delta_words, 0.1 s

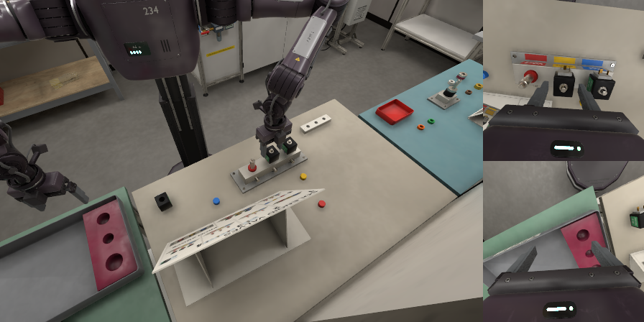R -529 618 302, 0 100 0, 98 0 18, 110. L 94 661 524, 0 100 0, 86 0 51, 59. Base. Camera 1620, -2 81 58, 100 2 0

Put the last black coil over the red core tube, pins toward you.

R right 0 L left 7 up 30 near 2 cw 3 B500500500
